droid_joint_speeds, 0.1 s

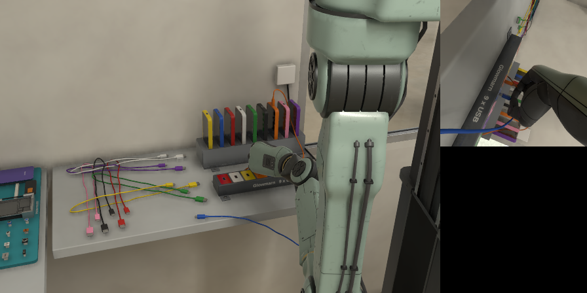R joints 93 -10 116 42 -38 -119, 119 -546 927, -27 -91 -30, 95 -30 3, 0, tips 22 49 130, 25 62 131, 8 54 75, -14 52 67. Torso joints 645. Camera 285 672 1612, -2 -88 -47, -100 2 -1

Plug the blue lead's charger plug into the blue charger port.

[0.03, 0.00, -0.07, 0.15, -0.01, -0.18, 1.00, 0.000, 0.000, 0.000, 0.000, 0.000, 0.000, 0.000, 0.000, 0.000, 0.000, 0.000, 0.000, -0.001]
